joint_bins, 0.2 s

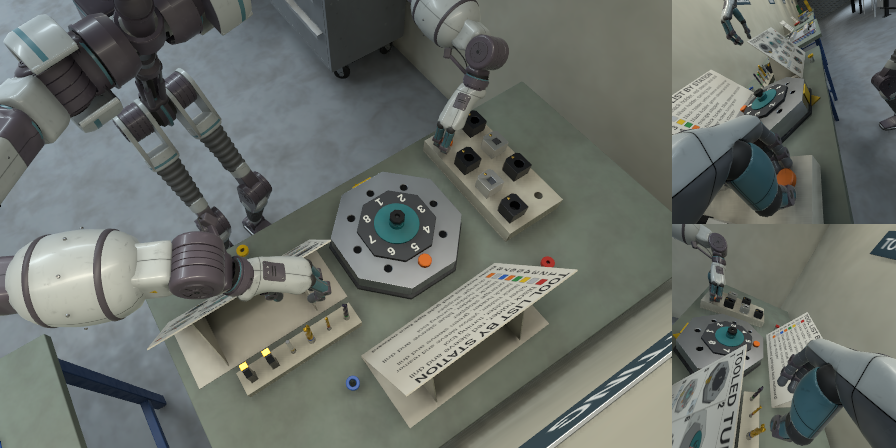R joints 135 55 -108 109 98 -47 3, 716 -157 291, 1 0 -100, 64 77 1, 46, tips 21 25 153, 34 91 155, 9 91 155. L joints 55 73 -35 93 109 -71 -69, 618 479 72, 0 -1 -100, -26 96 -1, 26, tips 22 -33 153, 34 -79 155, 9 -81 154. Torso joints 454. Base. Camera 1031 -276 1164, -37 28 -89, 71 70 -7

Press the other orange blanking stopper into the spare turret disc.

128 128 128 128 128 128 128 98 128 128 128 128 128 128 128 128 128 129 128 128 129 128 127 129 25 128 127 128 128 128 128 128 129 128 128 128 128 128
